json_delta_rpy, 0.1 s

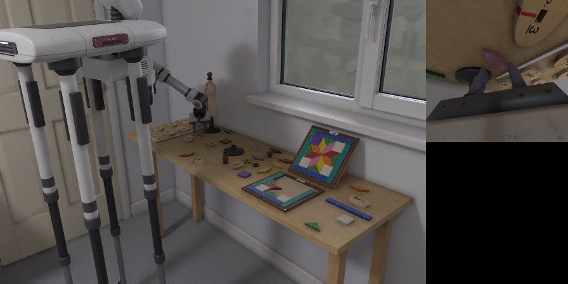R 713 122 31, 31 36 -88, -76 65 0, 45. Base. Camera -738 -1277 741, 69 62 -36, 66 -75 -4

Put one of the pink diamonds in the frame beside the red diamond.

{"arm": {"position": {"x": -0.5, "y": 0.2, "z": -3.1}}}
